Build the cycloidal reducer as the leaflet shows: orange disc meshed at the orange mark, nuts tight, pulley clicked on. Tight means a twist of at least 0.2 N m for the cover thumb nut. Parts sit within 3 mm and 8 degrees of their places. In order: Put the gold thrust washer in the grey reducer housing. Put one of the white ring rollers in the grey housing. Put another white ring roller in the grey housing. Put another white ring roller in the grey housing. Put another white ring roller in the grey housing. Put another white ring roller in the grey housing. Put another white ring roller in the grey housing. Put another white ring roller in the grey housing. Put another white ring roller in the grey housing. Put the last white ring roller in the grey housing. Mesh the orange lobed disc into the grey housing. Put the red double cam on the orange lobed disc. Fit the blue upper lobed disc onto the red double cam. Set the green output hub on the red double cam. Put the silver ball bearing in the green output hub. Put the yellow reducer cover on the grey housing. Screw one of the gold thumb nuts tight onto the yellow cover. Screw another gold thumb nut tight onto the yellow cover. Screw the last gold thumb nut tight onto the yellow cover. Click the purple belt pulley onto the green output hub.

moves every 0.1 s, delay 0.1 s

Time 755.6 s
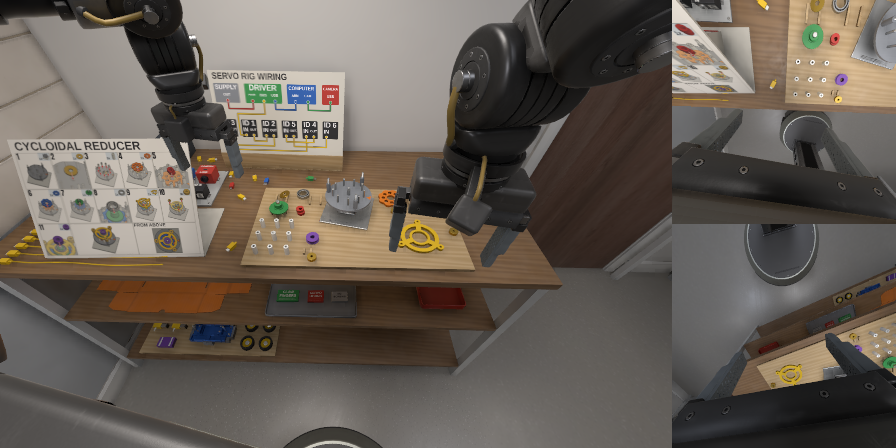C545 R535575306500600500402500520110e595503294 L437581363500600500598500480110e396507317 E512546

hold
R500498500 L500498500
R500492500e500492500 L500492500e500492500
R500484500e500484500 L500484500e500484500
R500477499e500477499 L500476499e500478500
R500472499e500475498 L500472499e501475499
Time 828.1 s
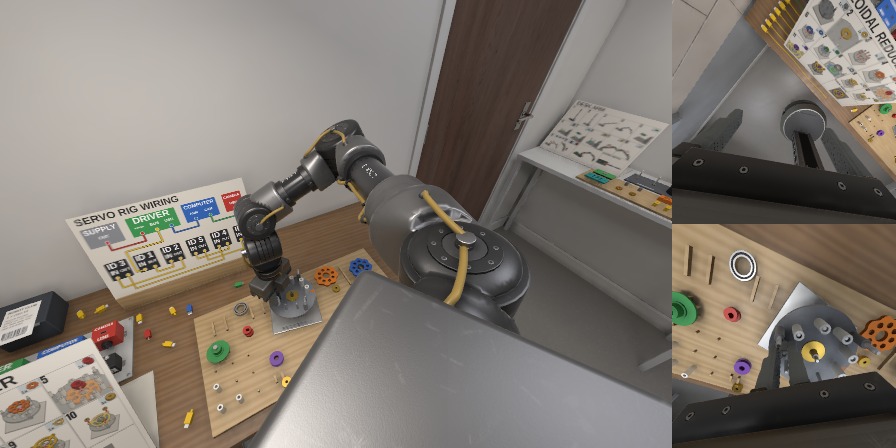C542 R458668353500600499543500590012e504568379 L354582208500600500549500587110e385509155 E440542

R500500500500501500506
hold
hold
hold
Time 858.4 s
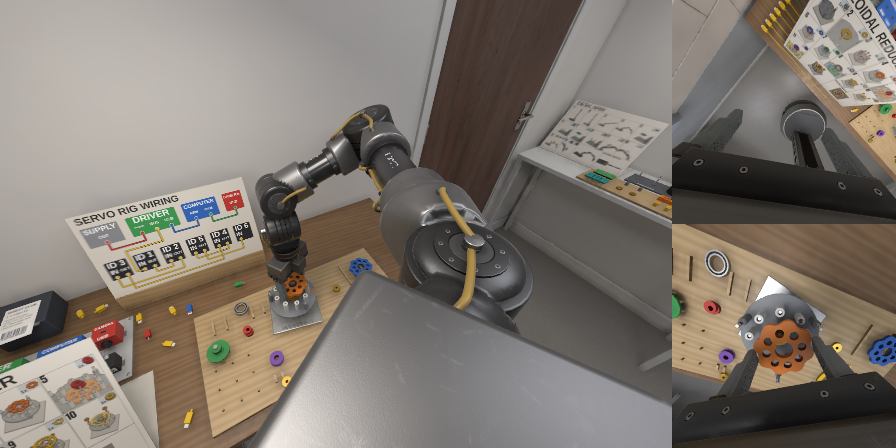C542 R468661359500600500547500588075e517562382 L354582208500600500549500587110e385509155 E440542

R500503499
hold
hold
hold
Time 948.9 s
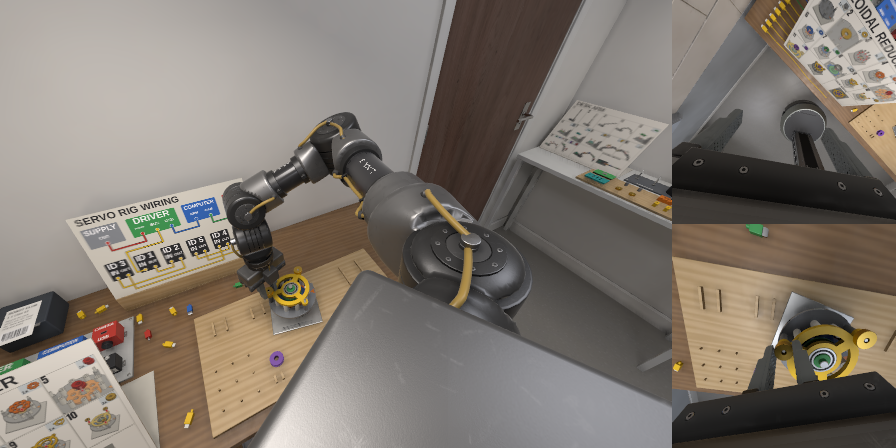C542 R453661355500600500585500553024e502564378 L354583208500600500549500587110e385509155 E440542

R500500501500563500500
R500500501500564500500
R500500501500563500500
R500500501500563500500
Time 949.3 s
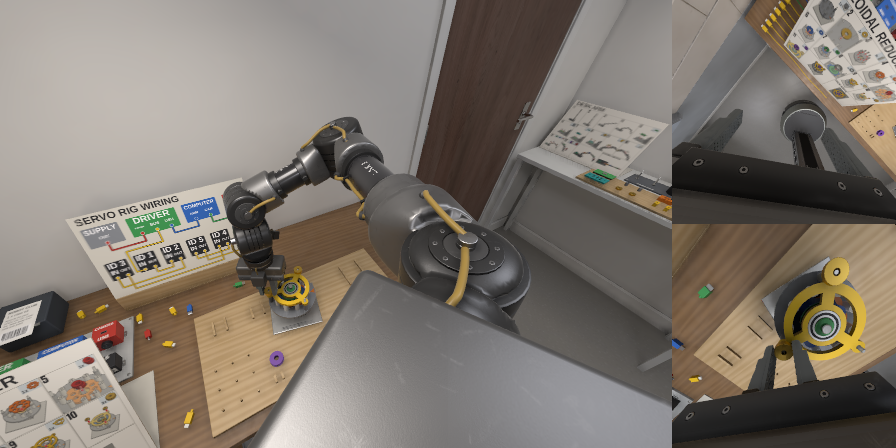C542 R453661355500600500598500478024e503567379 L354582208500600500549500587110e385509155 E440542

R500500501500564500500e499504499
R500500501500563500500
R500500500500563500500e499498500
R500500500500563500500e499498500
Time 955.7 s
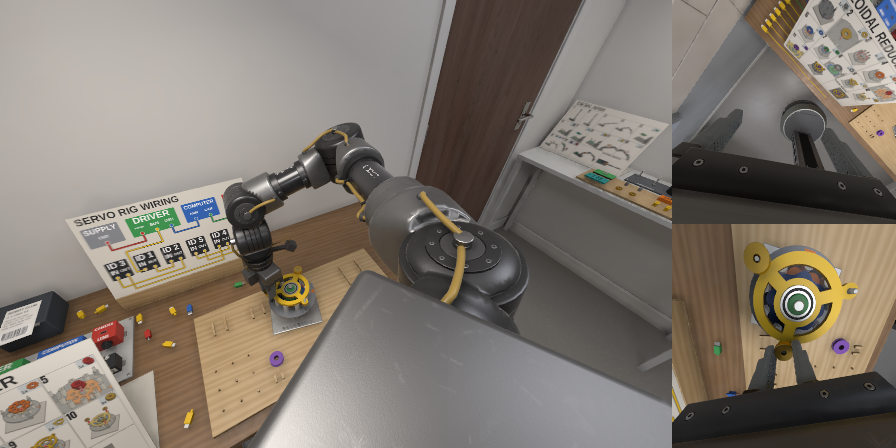C542 R453662355500600500555500416023e503569378 L354582208500600500549500587110e385509155 E440542

R500500500500564500500e498496500
R501500500500564500500
R501500500500563500500e501502500
R501500500500548500500
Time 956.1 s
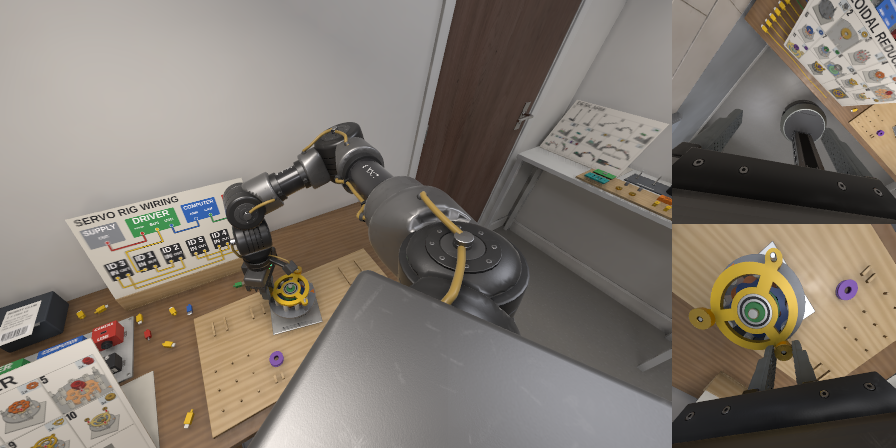C542 R453661355500600500469500405023e503569378 L354583208500600500549500587110e385509155 E440542

R501500500500524500500
hold
hold
hold
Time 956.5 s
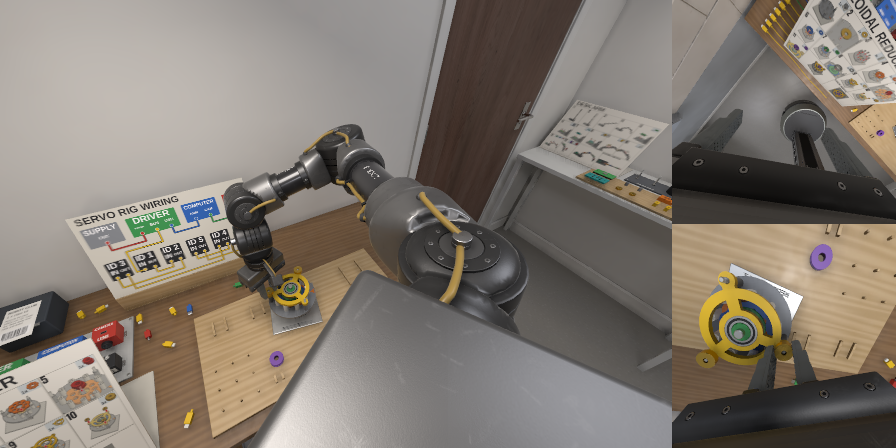C542 R453662355500600500440500420023e504569378 L354583208500600500549500587110e385509155 E440542

R500500500500500500515
R500500500500500499508
hold
hold
R500500500500498500500
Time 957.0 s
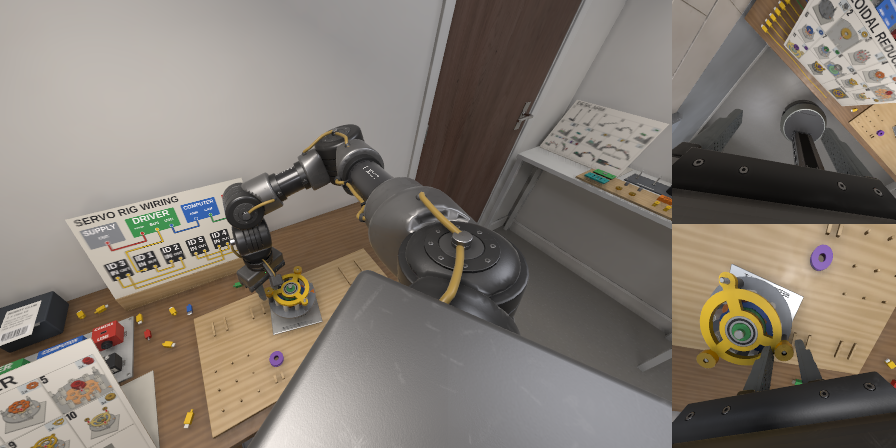C542 R453662355500600500440500420031e503569378 L354582208500600500549500587110e385509155 E440542

R500500500500480501500
R500499500500456501500
R501499500500441500500e497493500
R500500500500437500500
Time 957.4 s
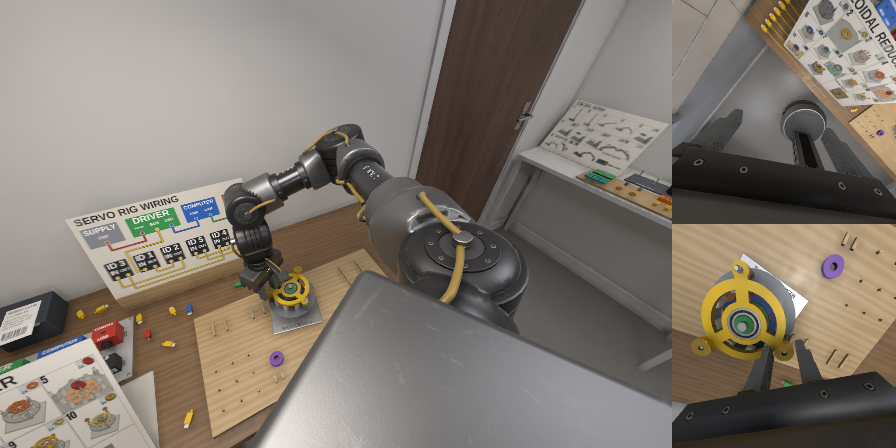C542 R453661355500600500475500403031e503568378 L354582208500600500549500587110e385509155 E440542

R500500499500436500500
R500500500500437500500
R500500500500437500500e497492500
R500500500500436500500
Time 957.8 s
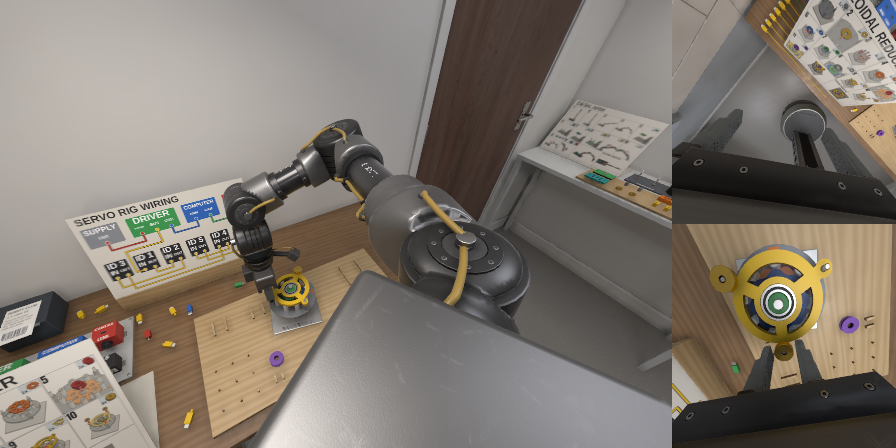C542 R453662355500600500560500420031e502566378 L354583208500600500549500587110e385509155 E440542

R500499500500437500500
R500500499500437500500e497492500
R500500500500437500500
R500500500500436500500
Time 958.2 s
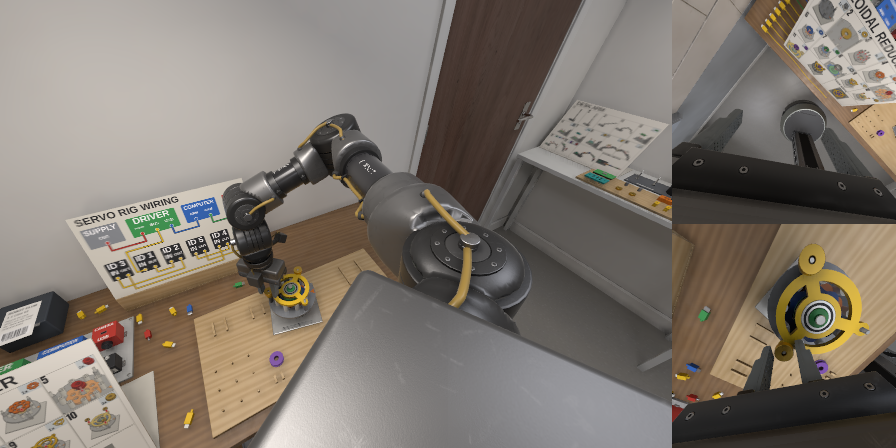C542 R453661355500600500600500496031e500563378 L354582208500600500549500587110e385509155 E440542

R500499500500436500500
R500500500500437500500e496492499
R500500500500437500500
R500500500500437500500
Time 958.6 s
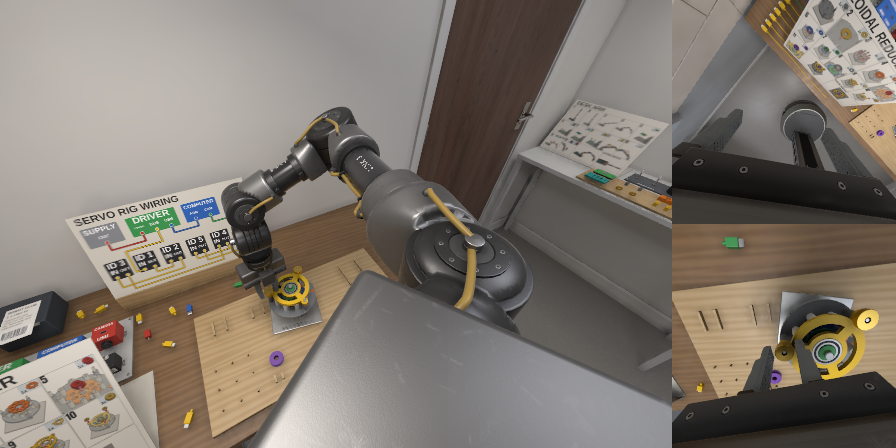C542 R453662355500600500566500575031e499560378 L354583208500600500549500587110e385509155 E440542

R500500500500437500500
R501500500500437500500e497492499
R501499500499436500500
R500499500499436500500e500498500 Le500500501
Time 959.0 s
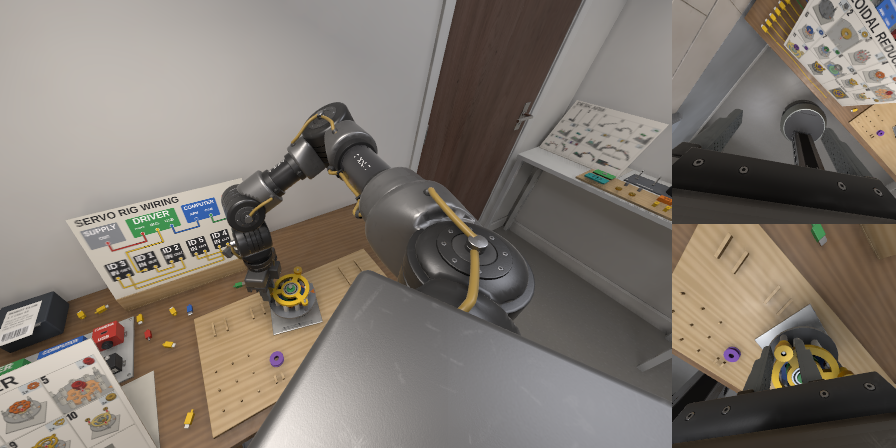C542 R453662355500600500483500599031e498557377 L354583208500600500549500587110e385509155 E440542

R500500500500437500500
R500500500500437500500
R500500500500437500500e500499500 Le500500500
R500500500500439500482
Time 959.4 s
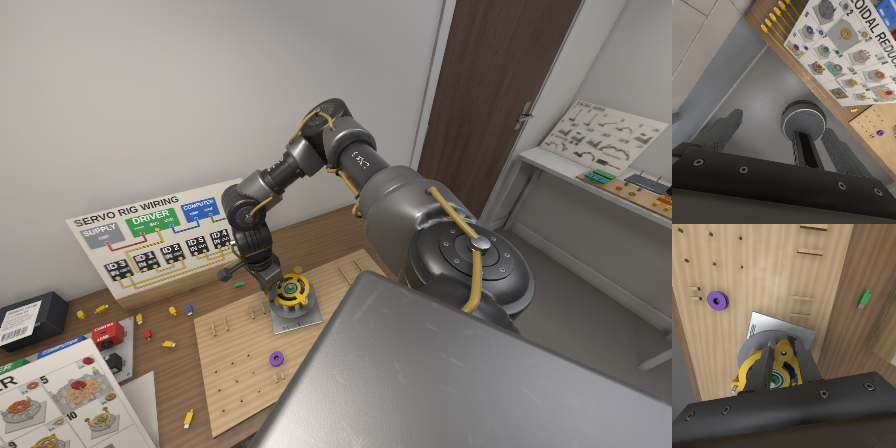C542 R453662355500600500413500549031e497557377 L354583208500600500549500587110e385509155 E440542

R500500500500457500500
R500499500500480500500
hold
R500500500500501500500
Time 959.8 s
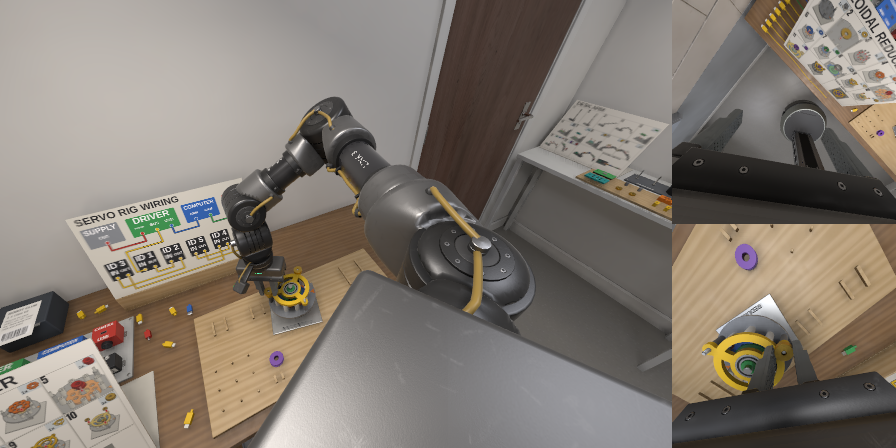C542 R453662355500600500400500501024e497557377 L354583208500600500549500587110e385509155 E440542

R500500500500520500500
R500500500500544500500
R500500500500559500500
R500500500500563500500
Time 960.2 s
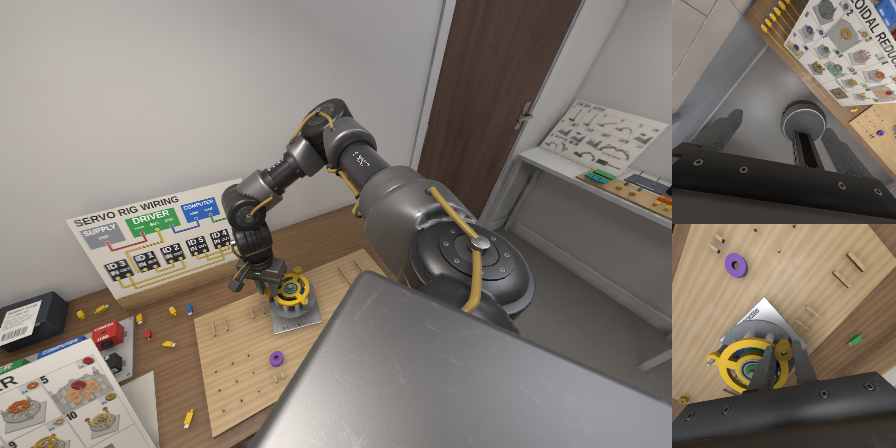C542 R453662355500600500408500539024e498559378 L354583208500600500549500587110e385509155 E440542

R500500500500563500500
R500500500500563500500
R500500500500563500500
R500500500500563500500e504504501
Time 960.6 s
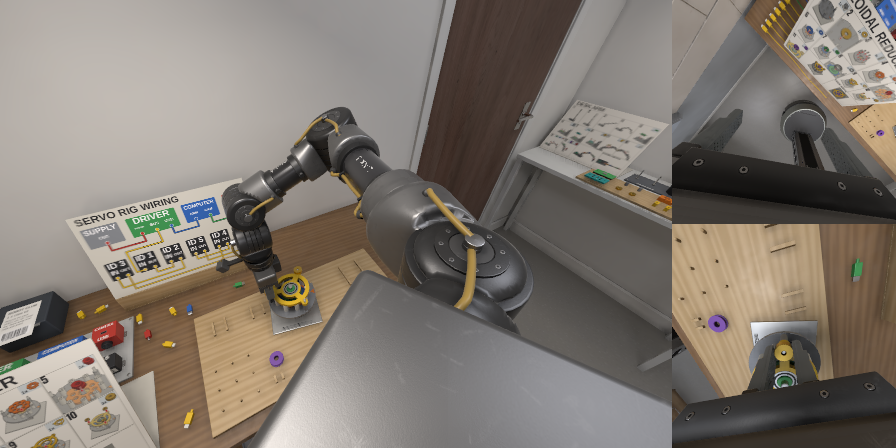C542 R453662355500600500472500596024e500563378 L354583208500600500549500587110e385509155 E440542

R500500500500564500500
R500500500500563500500
R500500500501564500500
R500500500501564500500
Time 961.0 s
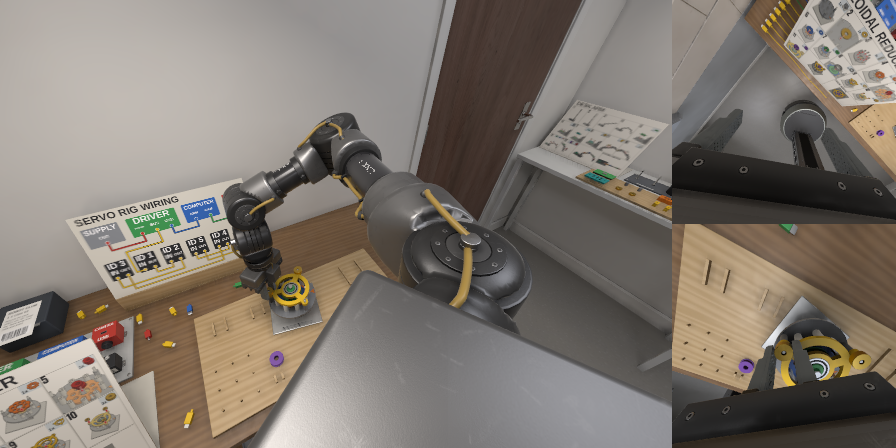C542 R453662355500600500557500582024e502565378 L354583208500600500549500587110e385509155 E440542

R500500500500564500500e501503500
R500500501500563500500
R500500501500563500500
R500500501500563500500
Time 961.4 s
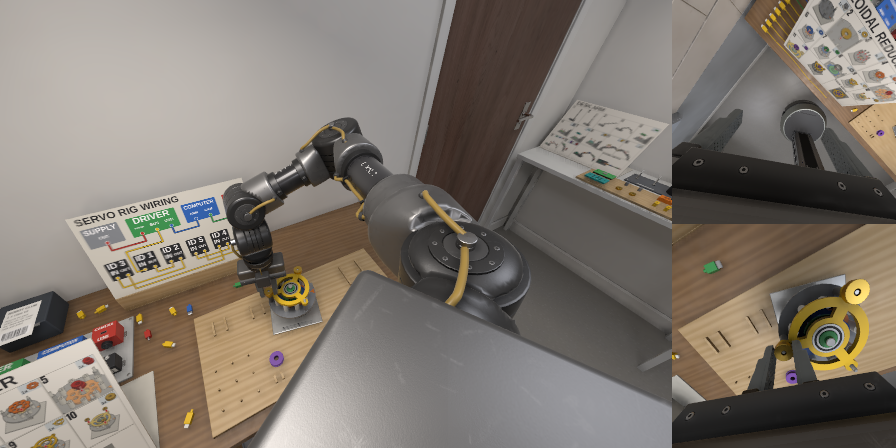C542 R453662355500600500600500496024e503567379 L354583208500600500549500587110e385509155 E440542

R500500501500563500500
R500500501500563500500
R500500501500564500500e499497500
R500500500500563500500
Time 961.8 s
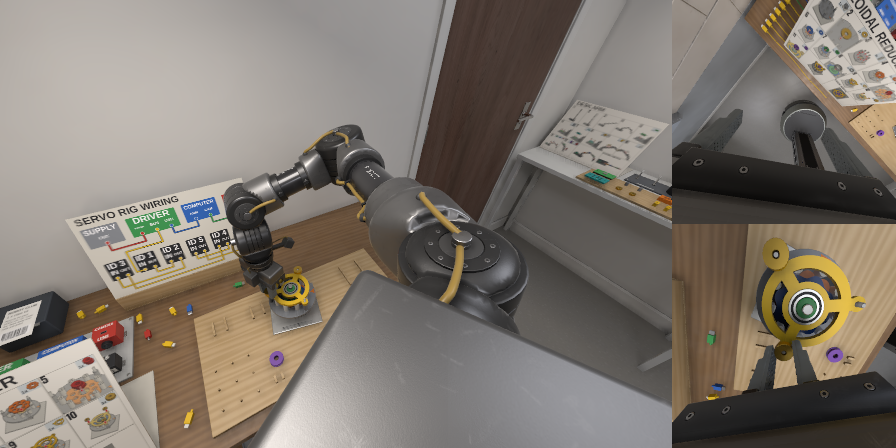C542 R453662355500600500568500427024e503569378 L354582208500600500549500587110e385509155 E440542

R500500500500564499500e498497500
R501500500500563500500
R501500500500563500500e499498500
R501500500500561500500
